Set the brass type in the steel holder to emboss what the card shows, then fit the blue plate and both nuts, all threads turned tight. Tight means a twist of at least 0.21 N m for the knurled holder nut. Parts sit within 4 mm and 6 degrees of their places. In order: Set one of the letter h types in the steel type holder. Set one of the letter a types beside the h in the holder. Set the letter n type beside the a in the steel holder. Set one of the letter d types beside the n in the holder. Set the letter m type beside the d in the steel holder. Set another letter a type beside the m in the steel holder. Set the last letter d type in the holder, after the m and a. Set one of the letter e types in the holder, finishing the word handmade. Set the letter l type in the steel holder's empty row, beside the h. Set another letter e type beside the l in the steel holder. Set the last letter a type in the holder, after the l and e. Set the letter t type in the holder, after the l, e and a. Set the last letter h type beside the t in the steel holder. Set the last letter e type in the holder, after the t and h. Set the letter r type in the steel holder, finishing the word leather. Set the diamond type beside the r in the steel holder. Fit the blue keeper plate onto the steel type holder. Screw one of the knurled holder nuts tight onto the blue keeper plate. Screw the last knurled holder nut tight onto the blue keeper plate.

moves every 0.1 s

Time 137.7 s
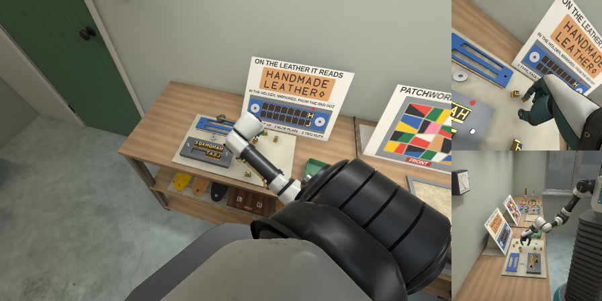C555 R524662379499600500536500593015t515525625i515568625m506543574r490540566l479539559e554622286 E462555

R548499513
R548500512500502499500
R548500512500502499500
R545501512500503500500
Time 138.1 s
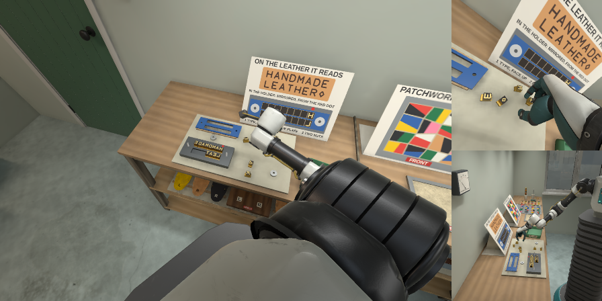C555 R543662385500600500539500592015t515525625i515568625m506543574r490541566l479539560e573611291 E462555

R542503512
R533506509500502500500
R525506506
R513504503
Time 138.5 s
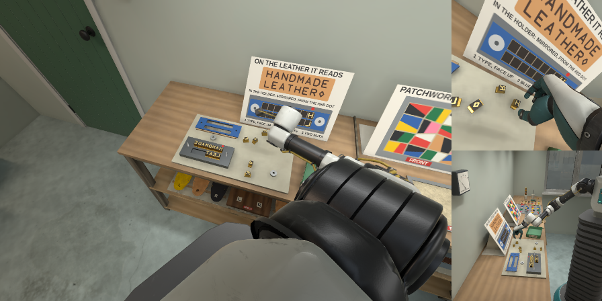C555 R556665388500600500541500591015t515525625i515568625m506543574r490541566l479539560e583601294 E462555

hold
R499499500
hold
hold
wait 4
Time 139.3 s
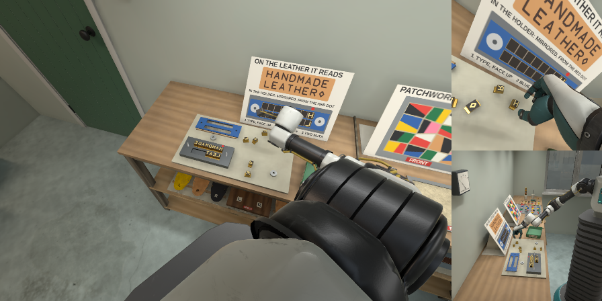C555 R557665389500600500541500591015t515525625i515568625m506543574r490541566l479539560e583601294 E462555

R496504501
R493510503
R493514503
R495514503t500506500i499496500
